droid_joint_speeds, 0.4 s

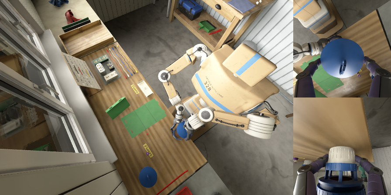R joints 70 11 -112 95 -8 -35 -4, 399 82 23, 42 64 -64, -84 54 0, 60, tips 0 -40 146, 0 37 147. L joints 135 -4 -130 90 -47 43 65, 403 85 235, 0 1 -100, 49 87 1, 104, tips 0 62 146, 0 -59 147. Torso joints 464. Base. Camera 720 77 1168, -23 -33 -92, -84 55 1

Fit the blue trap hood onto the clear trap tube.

[-0.01, 0.00, 0.00, -0.01, 0.01, 0.00, -0.01, 0.64, 0.000, 0.000, 0.000, 0.000, 0.000, 0.000, 0.02, 0.01, -0.02, 0.06, 0.06, -0.05, -1.98, 0.29, 0.000, 0.000, 0.000, 0.000, 0.000, 0.000, 0.003, 0.000, 0.000, 0.000]
